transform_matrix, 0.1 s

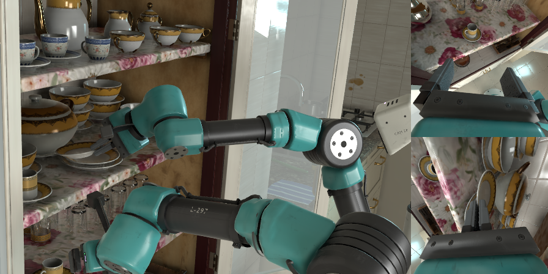R 649 81 1398, 79 14 -59, 59 10 80, 4. L 494 274 1258, 67 -50 -54, -59 -80 1, 94. Camera -115 1073 1815, 43 -85 -29, -88 -47 7
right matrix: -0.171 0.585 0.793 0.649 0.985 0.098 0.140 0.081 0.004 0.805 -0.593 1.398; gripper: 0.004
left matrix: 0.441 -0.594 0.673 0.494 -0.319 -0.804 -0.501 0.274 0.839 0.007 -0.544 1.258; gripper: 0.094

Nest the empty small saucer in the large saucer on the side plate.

right matrix: -0.170 0.576 0.800 0.658 0.985 0.100 0.137 0.040 -0.001 0.811 -0.585 1.397; gripper: 0.000
